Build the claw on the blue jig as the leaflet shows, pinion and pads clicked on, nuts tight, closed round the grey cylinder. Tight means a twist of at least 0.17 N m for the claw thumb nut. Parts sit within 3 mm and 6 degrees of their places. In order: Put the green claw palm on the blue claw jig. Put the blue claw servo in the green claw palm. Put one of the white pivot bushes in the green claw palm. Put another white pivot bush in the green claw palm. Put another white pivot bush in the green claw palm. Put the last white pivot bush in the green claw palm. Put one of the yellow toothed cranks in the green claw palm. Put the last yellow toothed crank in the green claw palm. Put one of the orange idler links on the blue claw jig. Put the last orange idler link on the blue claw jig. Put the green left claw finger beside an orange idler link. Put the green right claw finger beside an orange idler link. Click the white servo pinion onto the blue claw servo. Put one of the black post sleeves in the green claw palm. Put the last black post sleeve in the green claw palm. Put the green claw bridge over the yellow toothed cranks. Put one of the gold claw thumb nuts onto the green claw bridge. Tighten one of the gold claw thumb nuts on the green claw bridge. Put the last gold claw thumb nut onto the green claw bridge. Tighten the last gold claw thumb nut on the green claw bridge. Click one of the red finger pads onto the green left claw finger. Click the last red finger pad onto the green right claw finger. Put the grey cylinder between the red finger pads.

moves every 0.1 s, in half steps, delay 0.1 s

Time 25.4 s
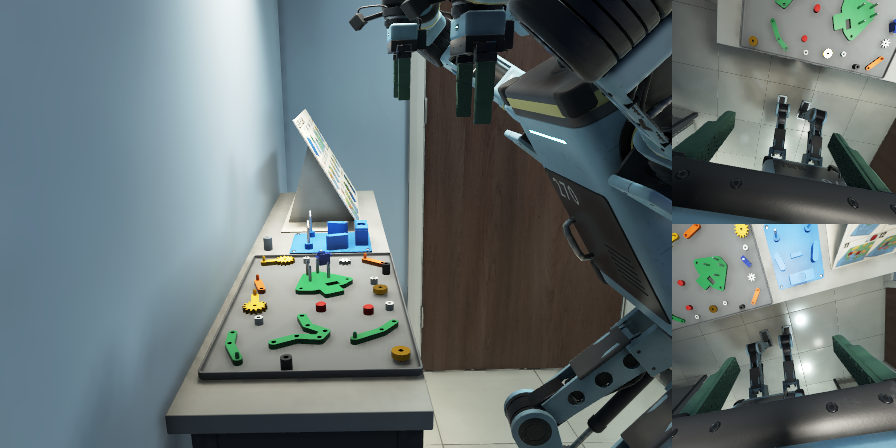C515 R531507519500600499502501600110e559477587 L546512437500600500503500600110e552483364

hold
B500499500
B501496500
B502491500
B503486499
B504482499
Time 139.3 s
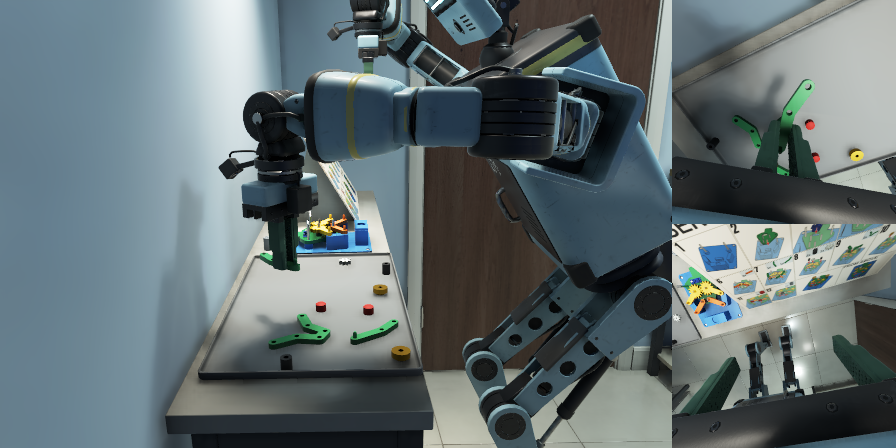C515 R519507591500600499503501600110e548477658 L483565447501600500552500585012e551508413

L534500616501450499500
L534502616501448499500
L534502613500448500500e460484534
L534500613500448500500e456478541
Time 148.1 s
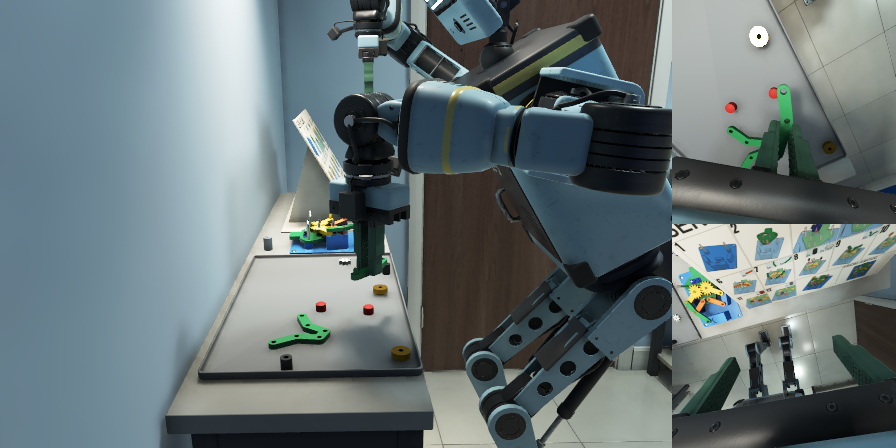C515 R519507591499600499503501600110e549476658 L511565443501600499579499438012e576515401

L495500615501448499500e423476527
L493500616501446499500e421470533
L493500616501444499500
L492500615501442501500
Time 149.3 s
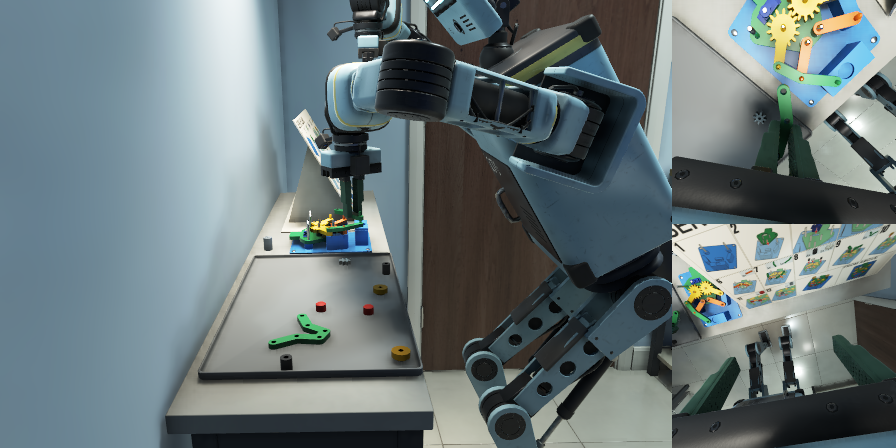C515 R519507591500600499503501600110e549477658 L507565519502600499583499556012e524498445

L495502615501456501500e459490606
L495508609500460500500e467494606
L494518589500468500500e477504587
L495530558501478501500e485512557
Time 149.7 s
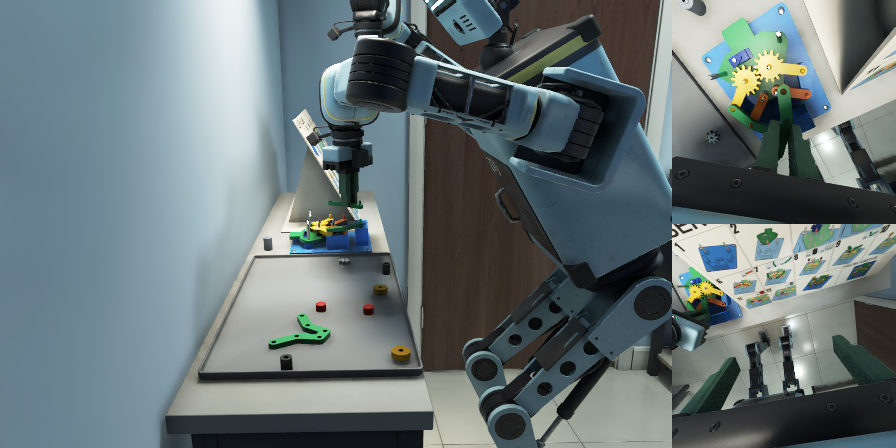C515 R519507591500600499503501600110e548477658 L506567542502600499563500578012e517497467

L497526530501488501500
L499514510
hold
hold
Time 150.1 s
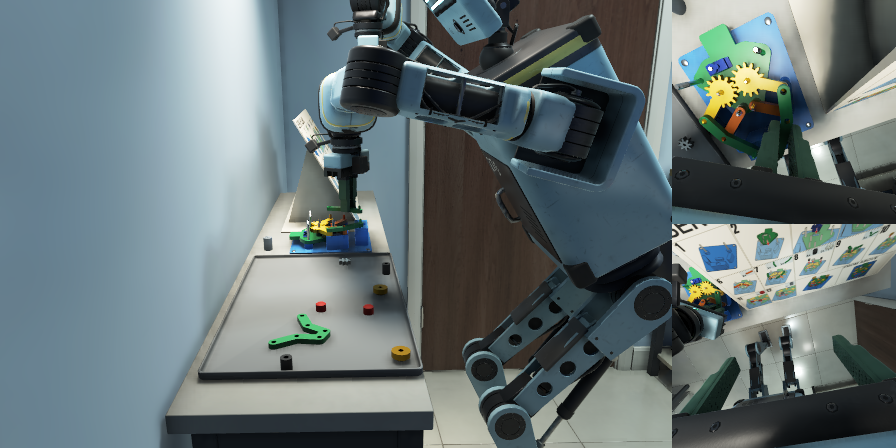C515 R519507591500600499503501600110e549477658 L506571546501600500559499581012e515499471

hold
hold
hold
L500498497
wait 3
L500502500500498500500
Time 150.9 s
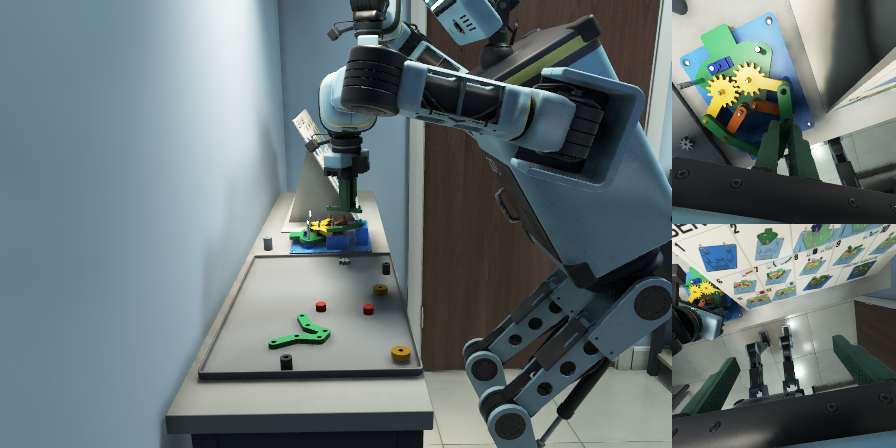C515 R519507591500600499503501600110e549477658 L506570546501600500559499581012e516499471

L501506501501496501500
L501510501
L501510501
L500510500
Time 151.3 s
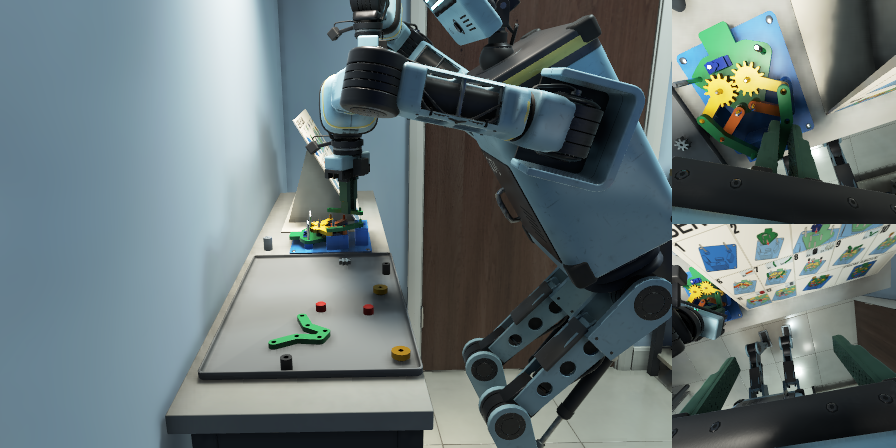C515 R519507591500600499503501600110e549477658 L506572546501600500557499582012e515500471

L500512500
L500512500
L500510500
L500510500
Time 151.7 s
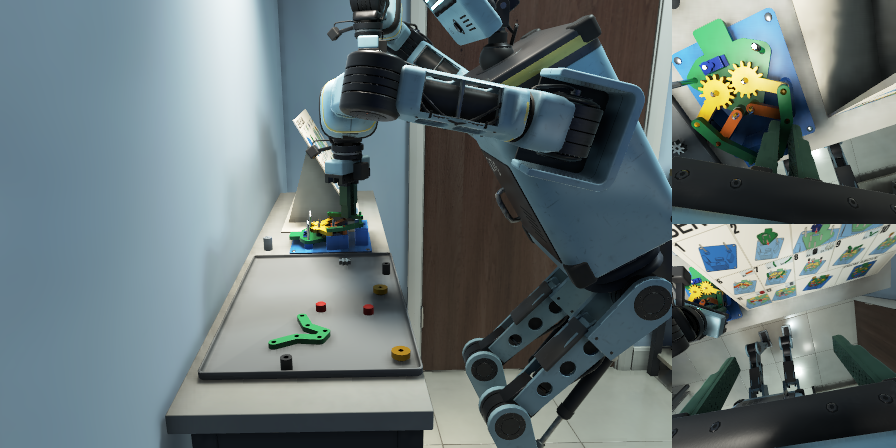C515 R519507591500600499503501600110e549477658 L506574546501600500557499582012e515501471

L500510500
L500508500
hold
hold
L501502501
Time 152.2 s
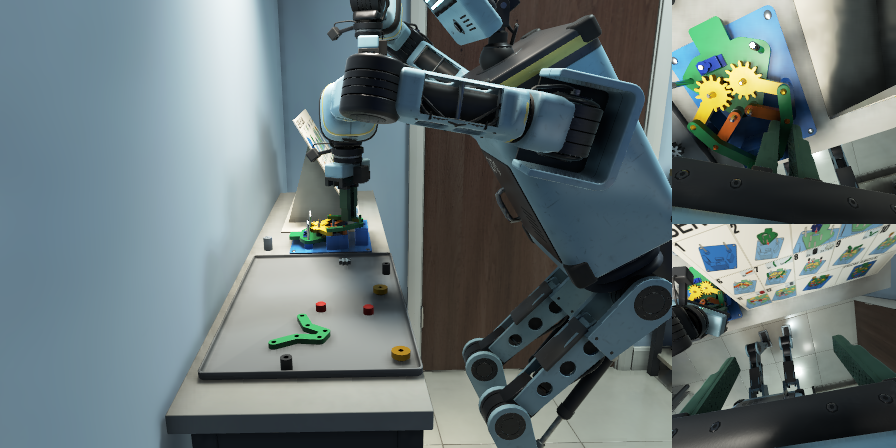C515 R519507591500600499503501600110e549477658 L506576546501600500557499582012e515502471

L503502500
hold
L500502500500500500510
L500502500
hold
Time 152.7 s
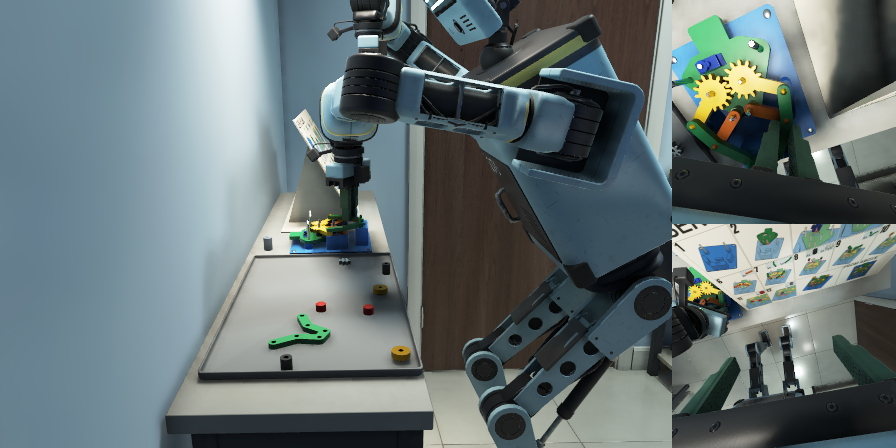C515 R519507591500600499503501600110e549477658 L506576546501600500557499582021e515502471

hold
L500498500
L500486500
L500472494500498500515
L497466468499488499500
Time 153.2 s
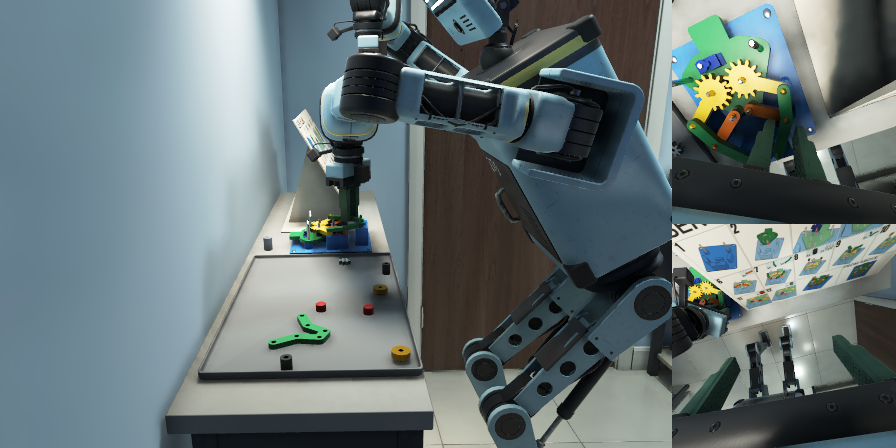C515 R519507591500600499503501600110e549477658 L506574546501600500557499582022e515500471

L494468432497476494500e517476440
L492478408497466492500e524482421
L490490396497460492500e528498411
L490500390495456490500e532506410
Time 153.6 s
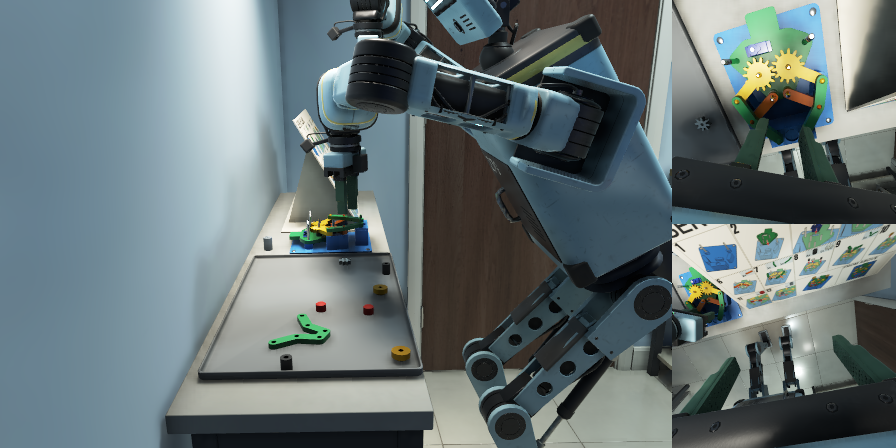C515 R519507591500600499503501600110e549477658 L505568531505600499540499592037e520498455

L490504393497454489500e536508414
L492518400498456490500e536516422
L492534408498462490500e534520434
L495546438498472493500
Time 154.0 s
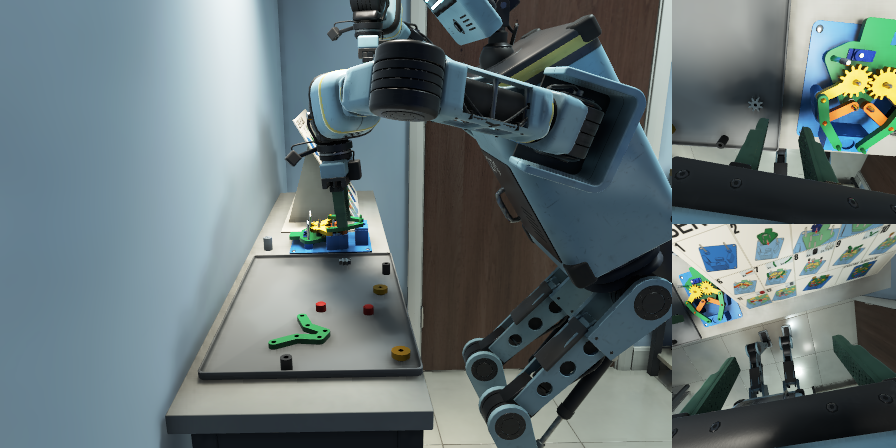C515 R519507591500600499503501600110e549477658 L503571508512599500507499600037e528501437

L497548470498482496500
L500530492499492499500
hold
hold
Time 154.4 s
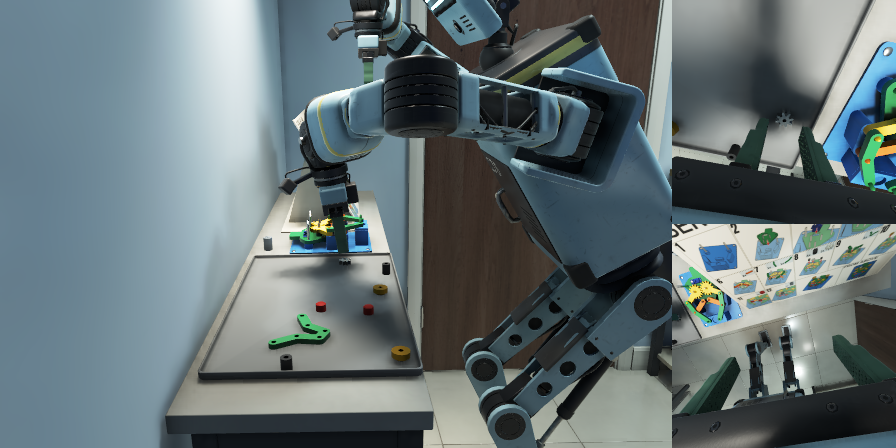C515 R518507591500600499504501600110e549477658 L502578502515599501496500600037e529504435

L500500500
L499504501
L499516501
L500528500
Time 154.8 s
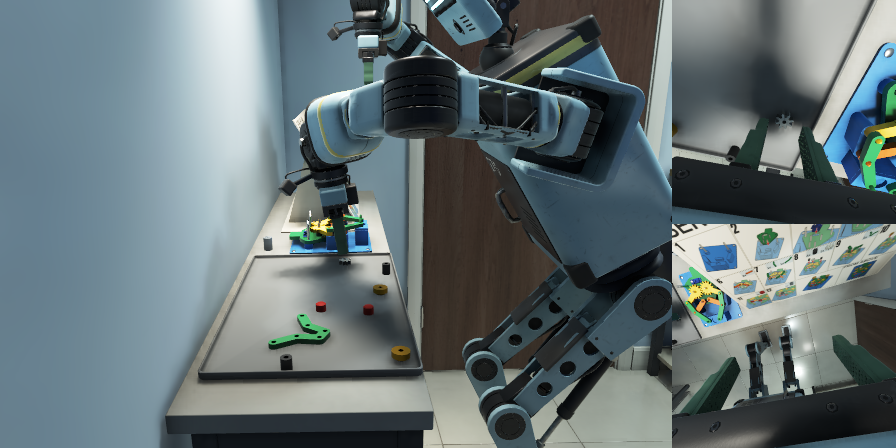C515 R519507591500600499503501600110e549477658 L502580502515599501496500600037e528505435

L500532500
L500528500
L501516501
hold
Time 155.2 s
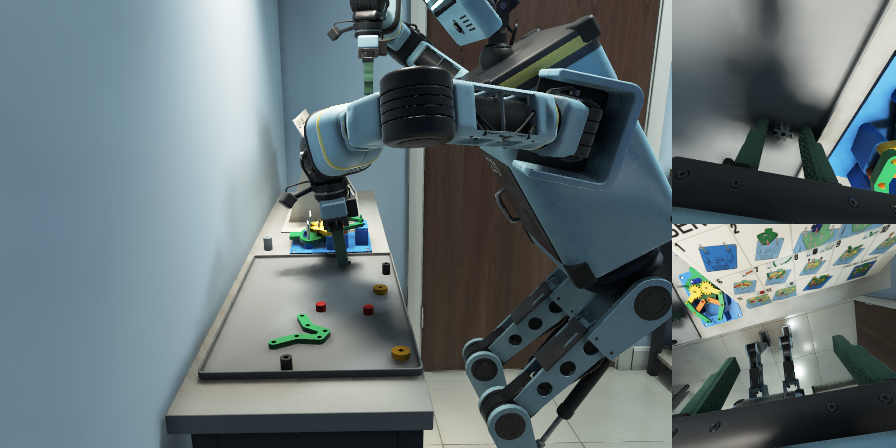C515 R519507591500600499503501600110e549477658 L502585502515599501496500600037e528508435

L500500500
L499500499500500500463
hold
L500500500
hold
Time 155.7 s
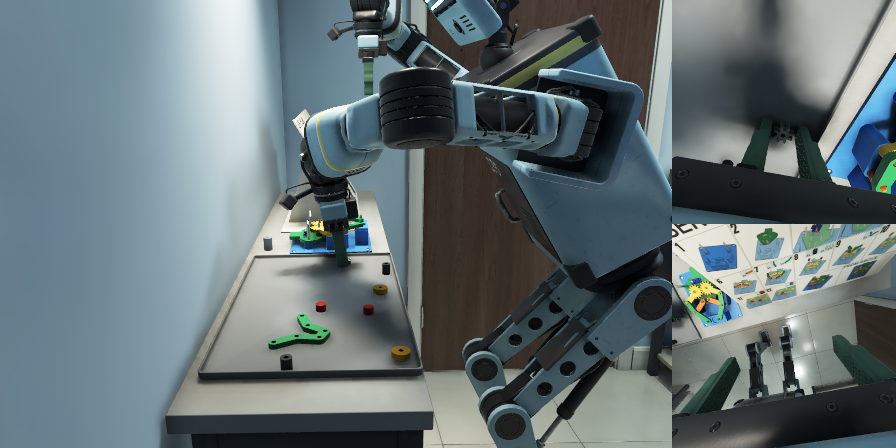C515 R519507591500600499503501600110e549477658 L502586502515599501496500600022e528508435

hold
hold
L500496500
L500478500
L497454503500502500500
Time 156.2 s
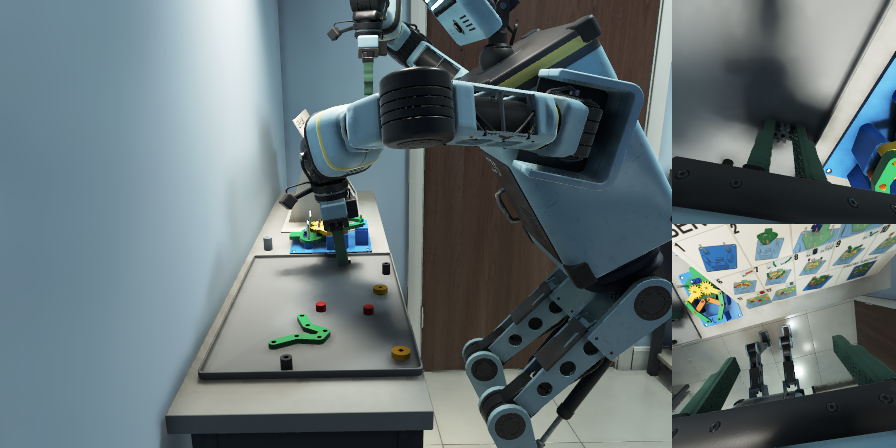C515 R518507591500600499503501600110e549477658 L502584502515599501496500600022e528507435

L492430512500504500500e500464511
L484418526500506500500e495456523
L468426547500506500500e479462549
L453446568500508500500
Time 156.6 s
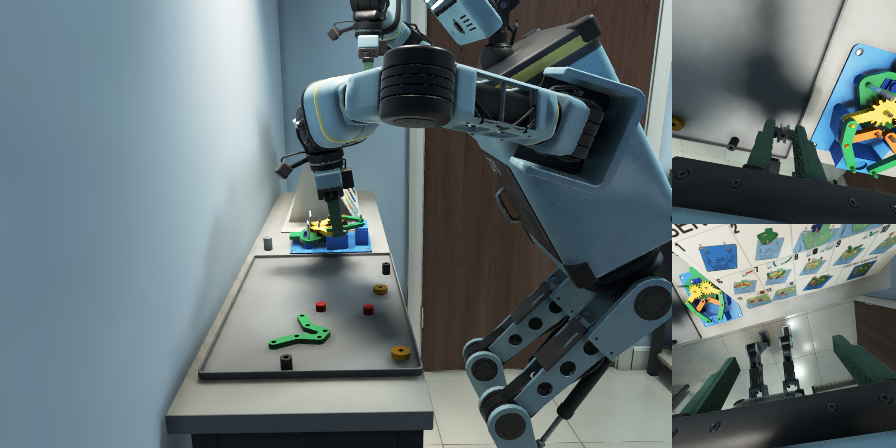C515 R519507591500600499503501600110e549477658 L498568507515599500500500600022e526499440

L444470582500508500500
L441492584500508500500
L442506583500506500500
L446516576501506501500e471516590
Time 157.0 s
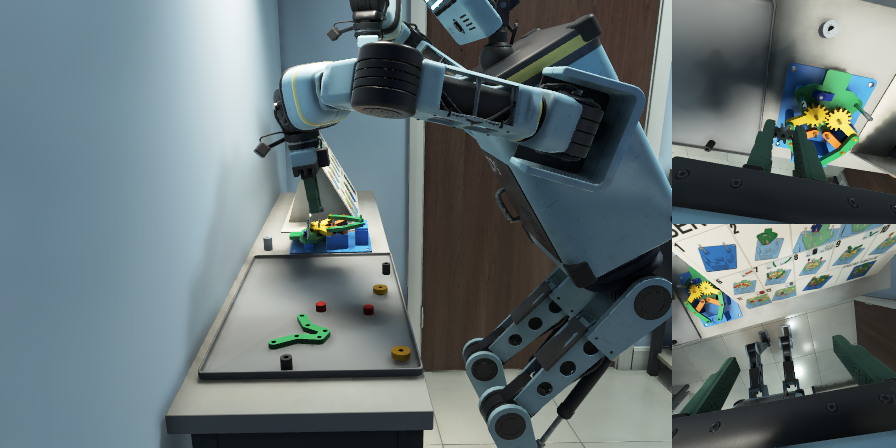C515 R518507591500600499503501600110e549477658 L486564525516599499505500600022e518500461

L462526552e483514563
L481532526500502503500
L493524507
hold
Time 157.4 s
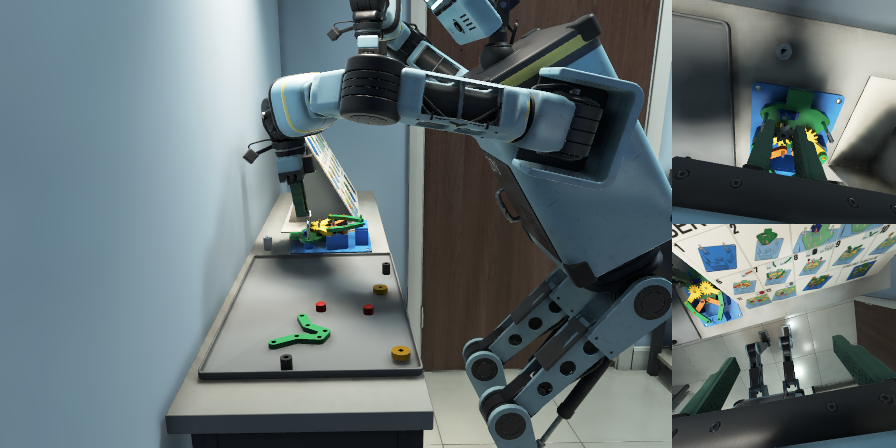C515 R518507591500600499503501600110e549477658 L481570533515599499508500600022e515503470

hold
hold
L500502500
L500508500
L503512500
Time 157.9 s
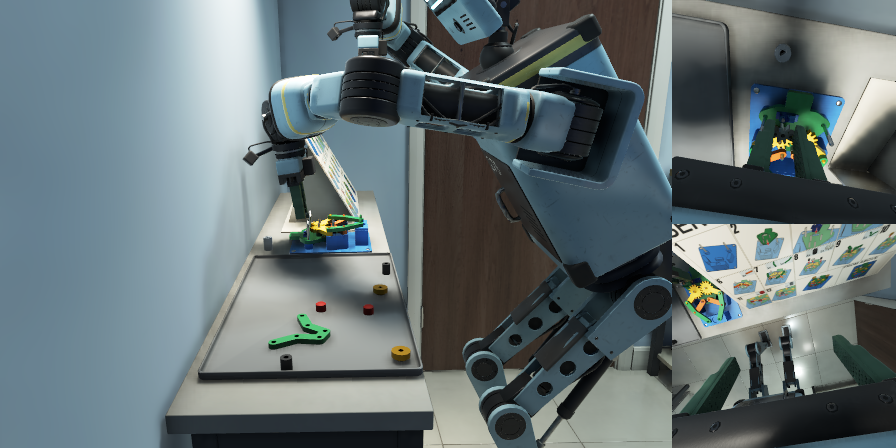C515 R519507591500600499503501600110e549477658 L480571533515599499508500600022e515503470

L503512500
L501510499
L501510499500498500500
L503510500
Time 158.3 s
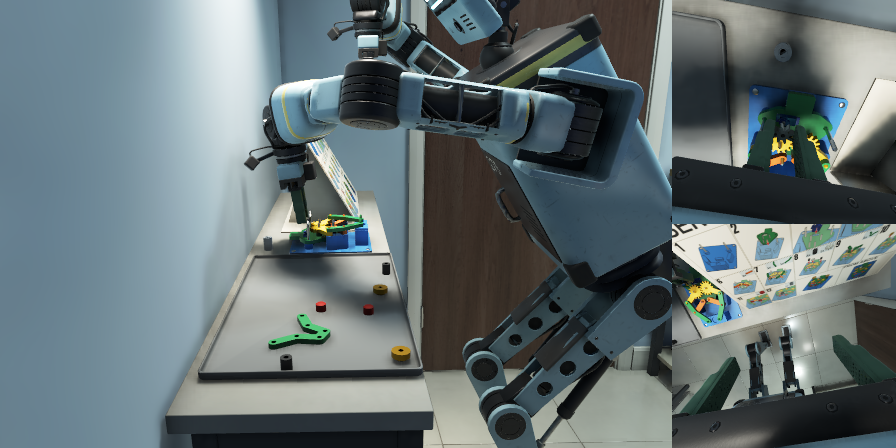C515 R519507591500600499503501600110e549477658 L481573533515599499507500600022e515504469

L503510500
L500510500
L500512500
L500512500
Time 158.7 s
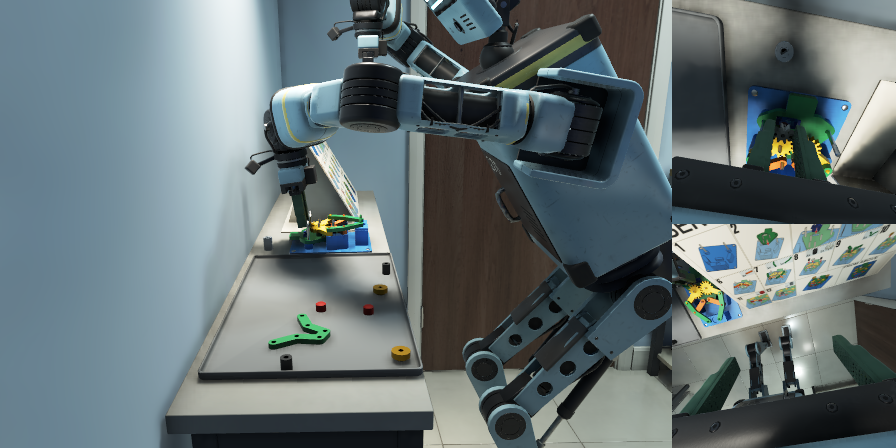C515 R519507591500600499503501600110e549477658 L481575533515599499507500600022e514506469

L500510500
L500510500
L500510500
L500510500
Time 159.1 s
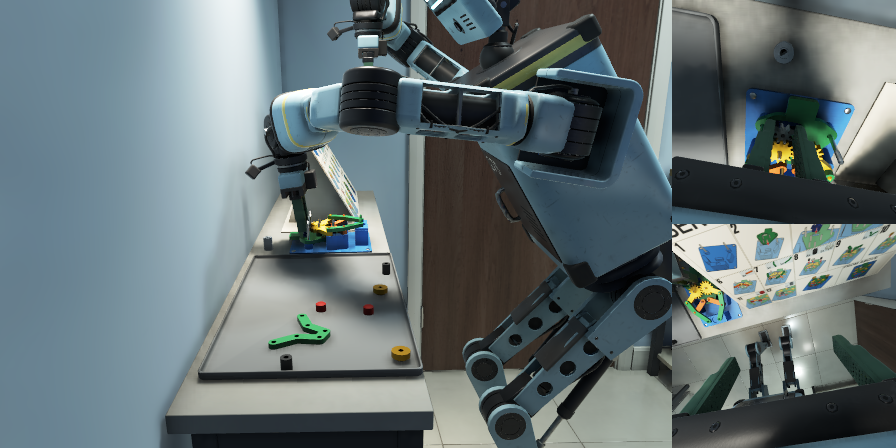C515 R519507591500600499503501600110e549477658 L481578533515599499507500600022e514507469

L500512500
L500516500
L500518500
hold
hold
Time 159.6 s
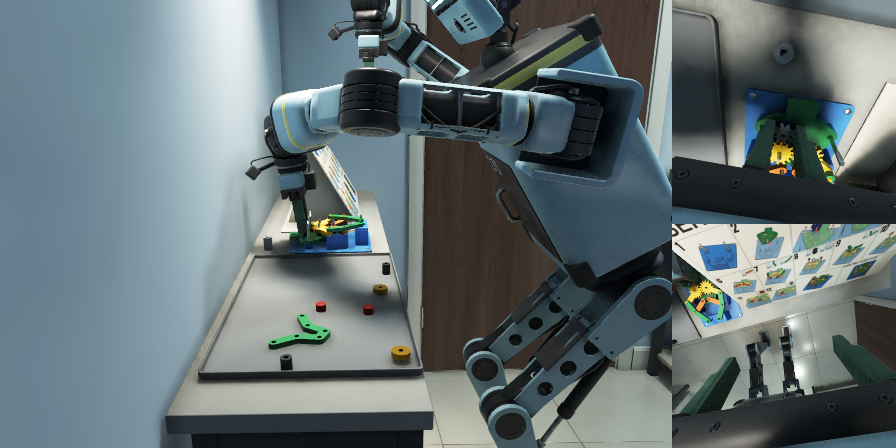C515 R519507591499600499503501600110e549477658 L481578533515599499507500600022e514507470

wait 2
L500508500
L500502500
L500500500
L500500500500500500510
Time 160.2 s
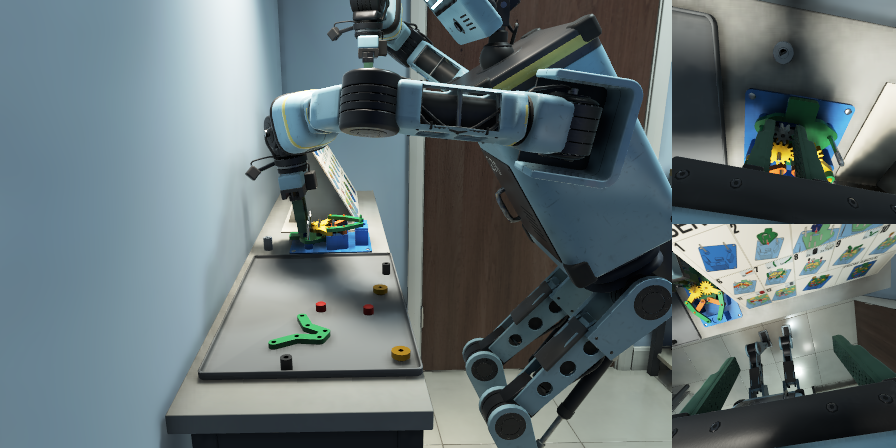C515 R518507591500600499504501600110e549477658 L481578533515599499507500600022e514507469

L500500500500500500503
L500498500
L500488500
L500472500
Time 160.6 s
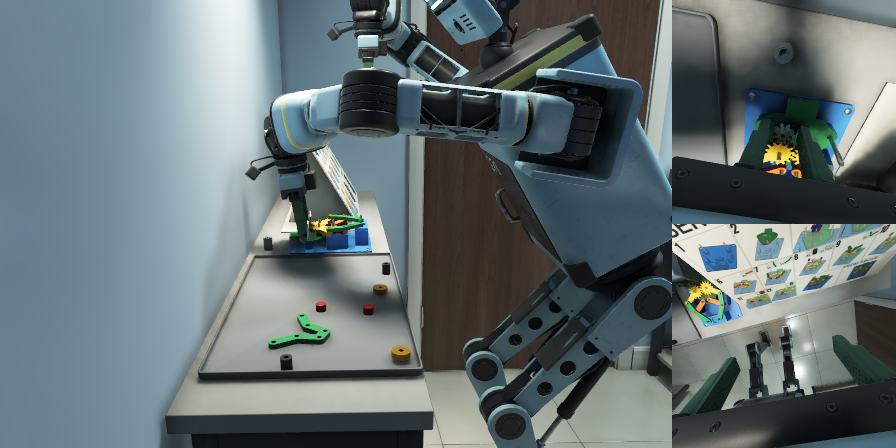C515 R518507591500600499504501600110e549477658 L481577533515599499507500600032e514507469

L501456499e506474497
L505446494500500500504e508466491
L528454466e518468451
L557466435500498503500e529468412
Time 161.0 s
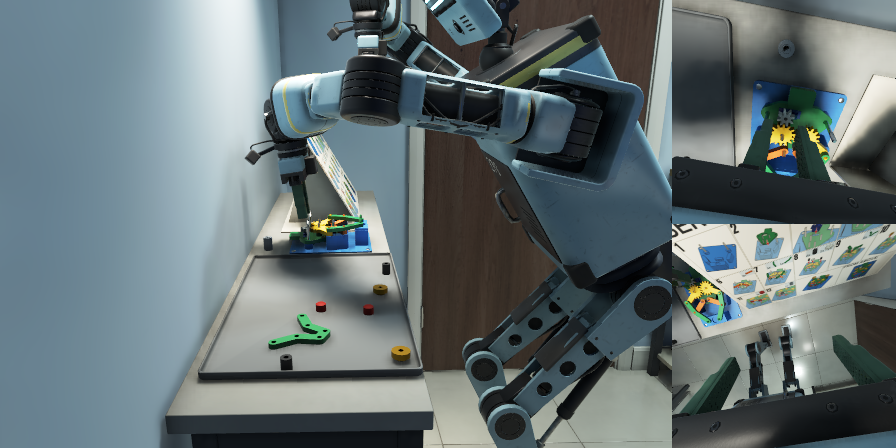C515 R518507591499600499503501600110e549477658 L484567530514599499507500600029e516500465

L572486416500498506500e540476392
L574494413500498506500e547484393
L574500413500498506500e553490399
L576502412499498507500e560498400
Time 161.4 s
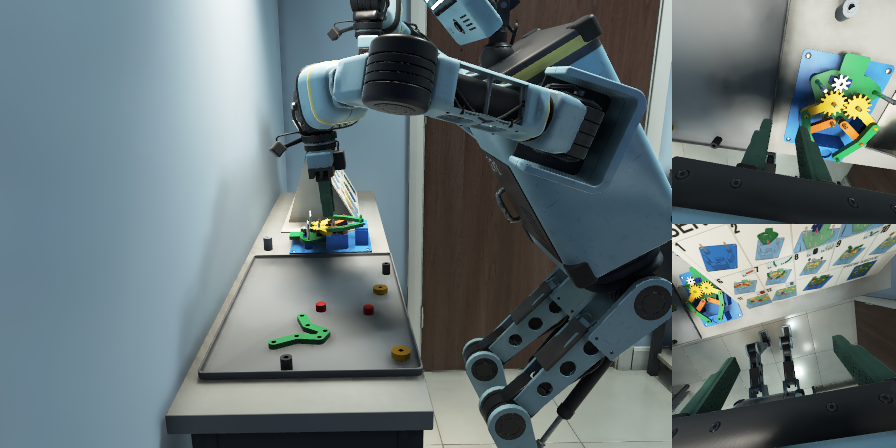C515 R519507591500600499503501600110e549477658 L500565512509600500505500600029e526496442

L576502412500498508500e568502402
L574508413500498506500e573512406
L569526419500498506500e572520419
L562546430499498504500e565532429
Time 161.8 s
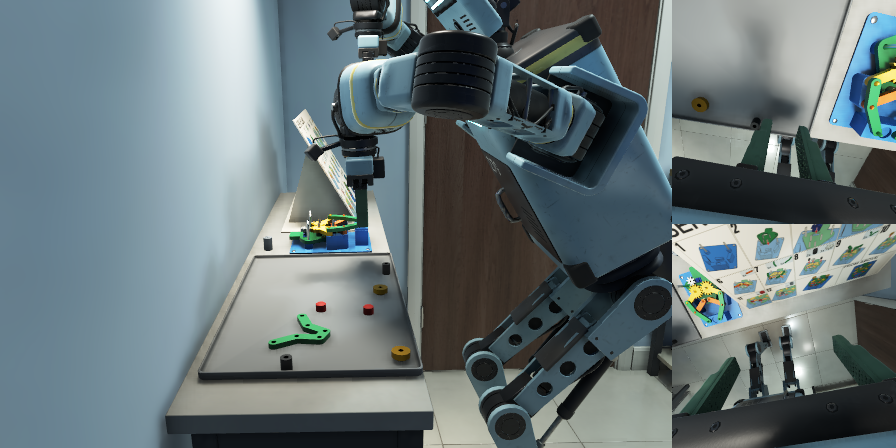C515 R519507591499600499503501600110e549477658 L515567493503600501504499600029e542499422

L539556455499498504500e539536457
L518554478e515528481
L507536493
hold
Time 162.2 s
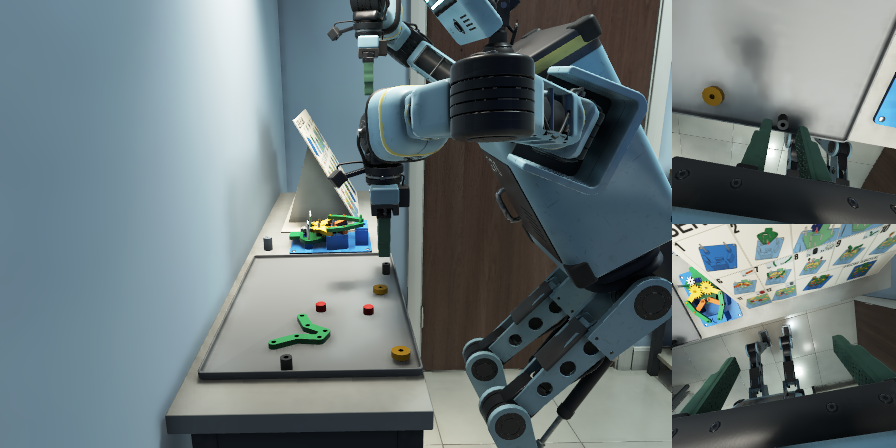C515 R518507591500600499504501600110e549477658 L521577487501600500503500600029e547505416

hold
hold
L499512501
L499526501
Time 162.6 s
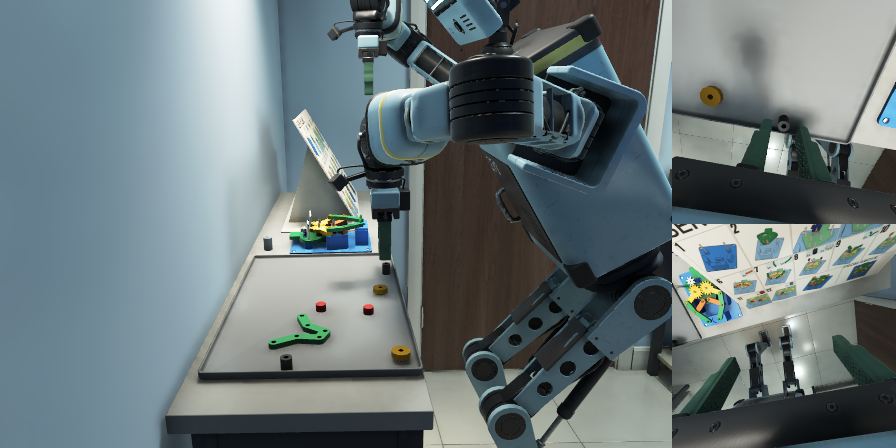C515 R519507591500600499503501600110e549477658 L521578487501600500503500600029e547505416

L500530500
L500524500
L500514500
L500506500500500500471
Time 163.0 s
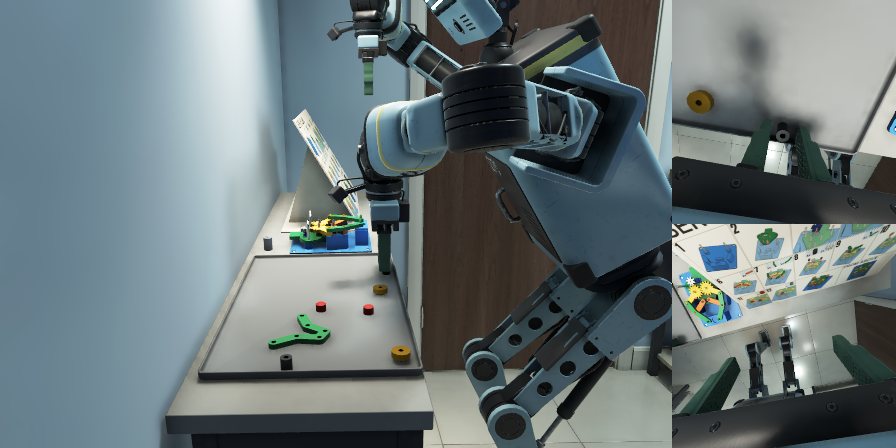C515 R519507591500600499503501600110e549477658 L521583487501600500503500600029e545507417

hold
hold
hold
L500496500500498500500
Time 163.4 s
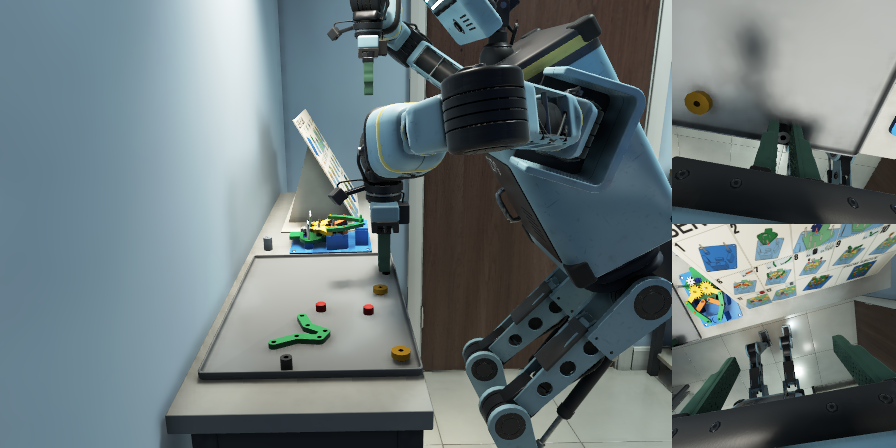C515 R519507591500600499503501600110e549477658 L521583487501600500503500600013e545508417

L500474500500494500500
L497450503500486500500
L489424512500470500500e503460506
L477410522500452500500
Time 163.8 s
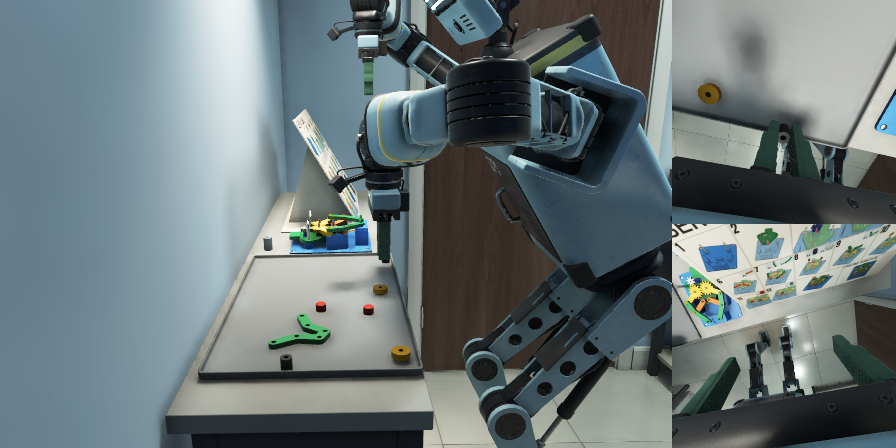C515 R519507591500600499503501600110e549477658 L520573488501600500490500600013e546503417

L458420543500440500500
L440442562500434500500
L431468572500432500500e439460577
L427488577500430500500
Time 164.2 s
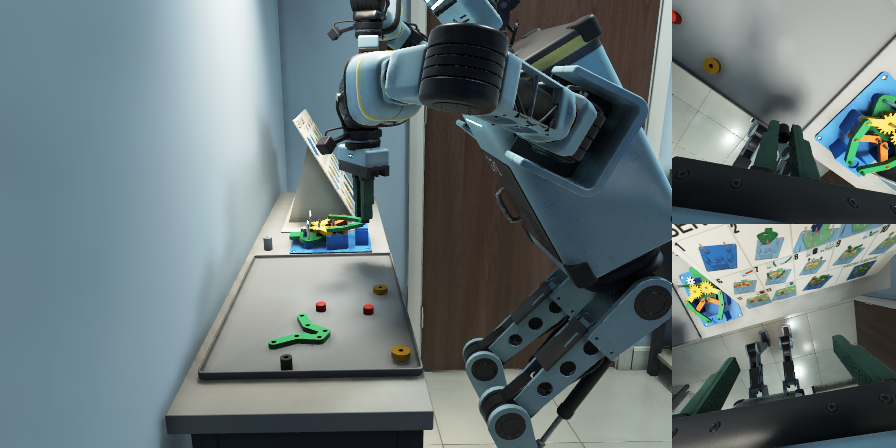C515 R519507591500600499504501600110e549477658 L508560500501600500445501583013e537493429

L422498578500430500500
L421502580501432501500
L421508580500436503500
L429514574500446503500e460498591
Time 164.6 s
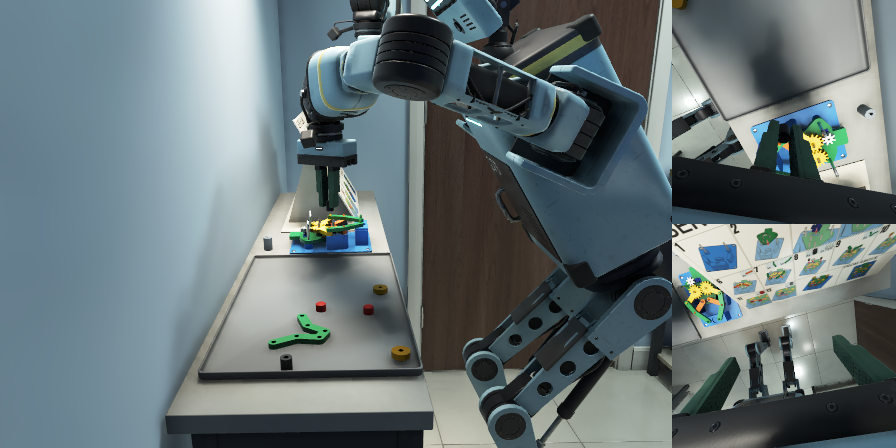C515 R519507591500600499503501600110e549477658 L491560517501600500411501545013e524491449

L448526553501462501500
L467530530501476501500
L485522511
hold
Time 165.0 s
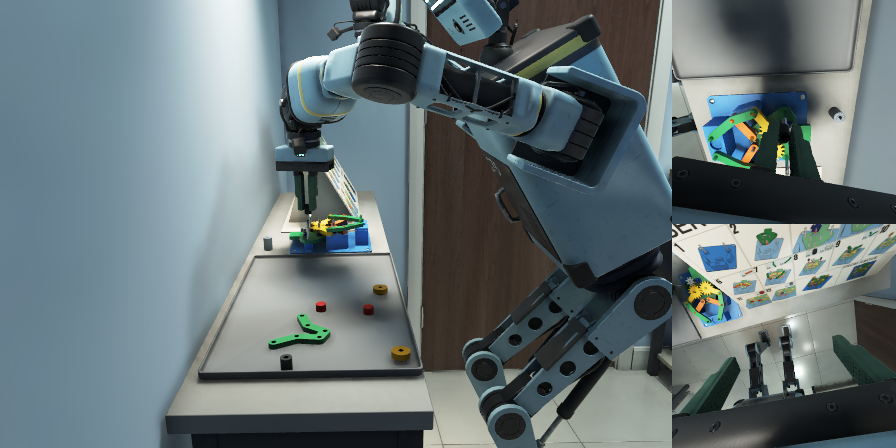C515 R518507591500600499503501600110e549477658 L483565525501600500404501526013e520493459

L500502500
L500500500500500500500
L500502500
L500504500
L500508500
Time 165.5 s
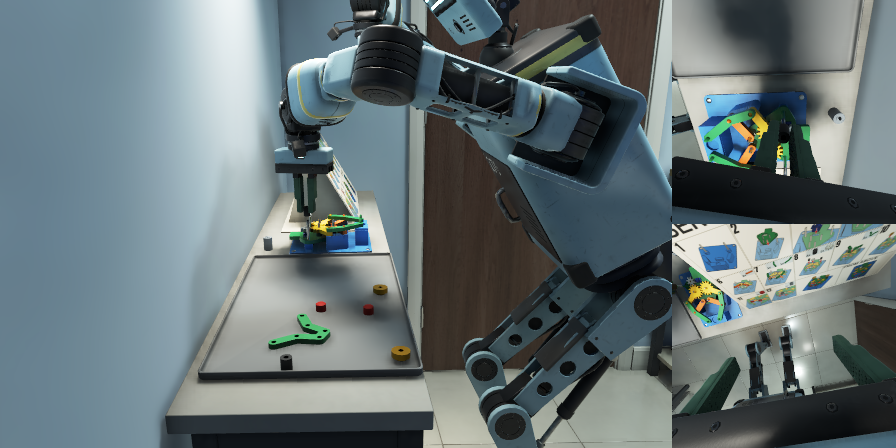C515 R519507591500600499503501600110e549477658 L483566526501600500404501526013e520494459

L500510500
L500510500
L500512500
L500512500
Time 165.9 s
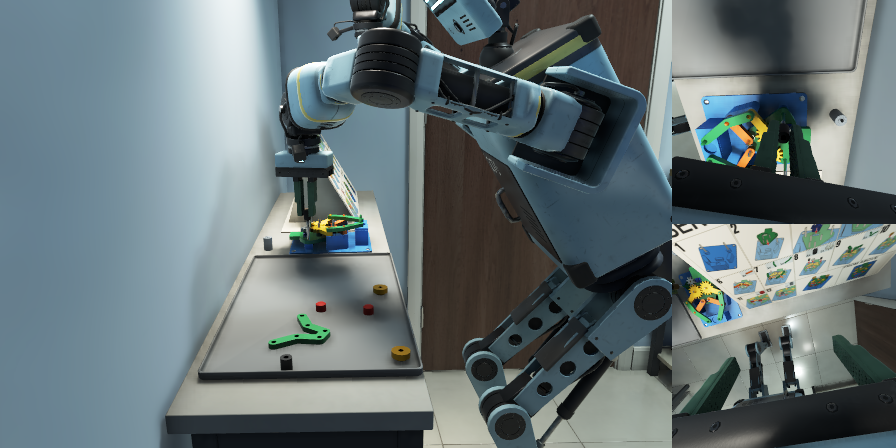C515 R519507591500600499503501600110e549477658 L483568526501600500404501527013e519495459

L500512500500498500500
L500510500
L500510500
L500510500
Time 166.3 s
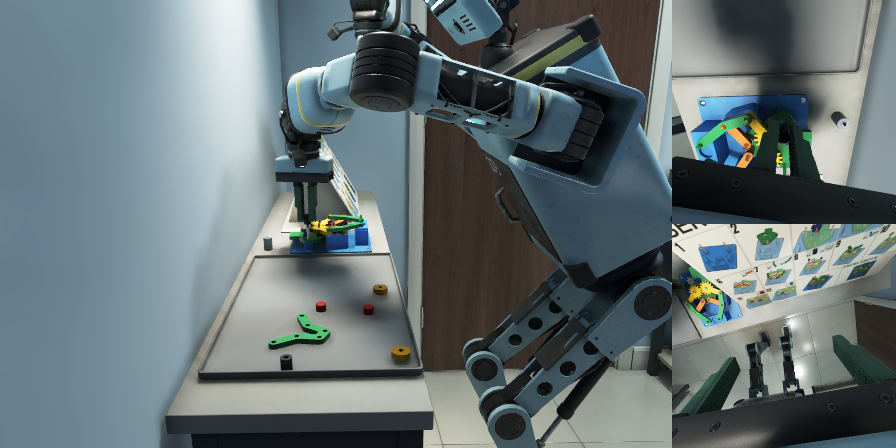C515 R519507591500600499503501600110e549477658 L483571526501600500403501526013e519496459

L500512500
L500512500
L500512500
L500512500
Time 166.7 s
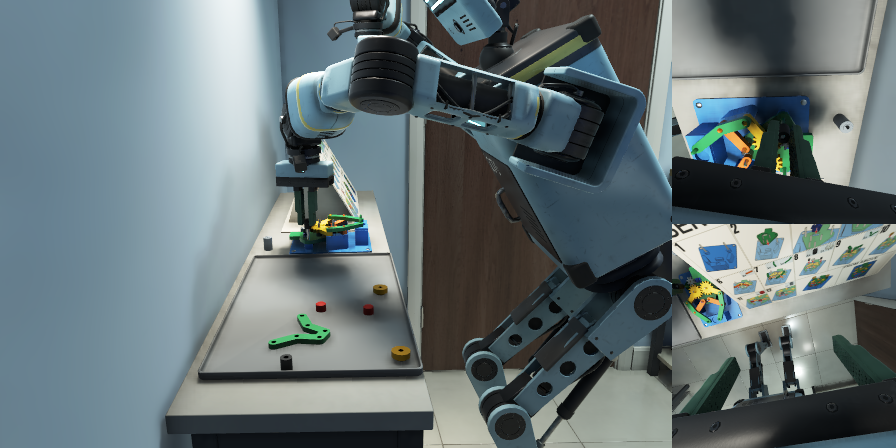C515 R519507591500600499503501600110e549477658 L484573526501600500403501526013e518497460

L500512500
L500510500
L500510500
L500510500
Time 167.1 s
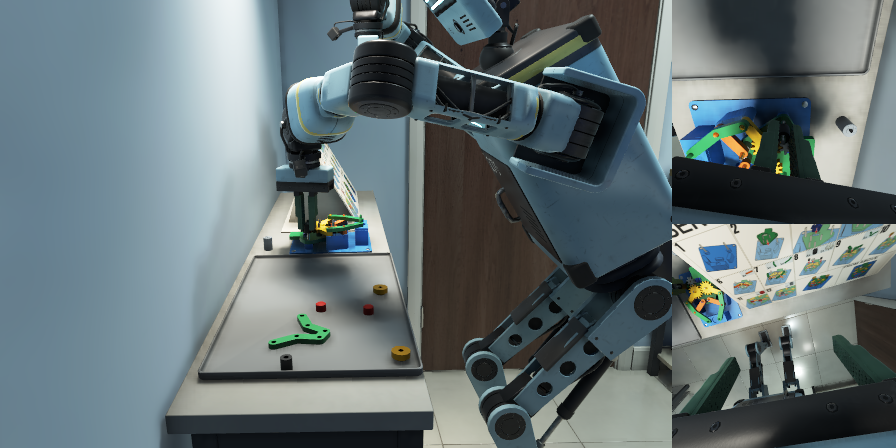C515 R519507591500600499503501600110e549477658 L484575526501600500403501526013e518499460

L499512499
L499512499
L500512500
L500510500
